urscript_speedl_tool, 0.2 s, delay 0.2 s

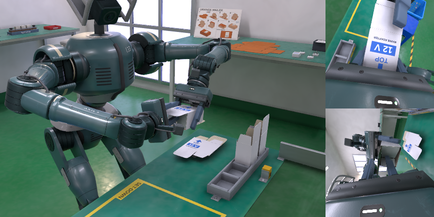R 32 368 916, 49 9 87, 20 96 -21, 31. L 63 418 953, -36 71 -61, -86 0 51, 63. Base. Camera 589, 0 36 93, 100 -1 0

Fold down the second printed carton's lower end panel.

speedl(in_tool([0.000, 0.061, -0.013, 0.28, -0.01, 0.05]), a=5) # right
rq_move(193) # right
speedl(in_tool([0.000, 0.000, 0.000, 0.00, 0.00, 0.00]), a=5) # left
rq_move(116) # left
set_base([0.000, 0.000, 0.00])
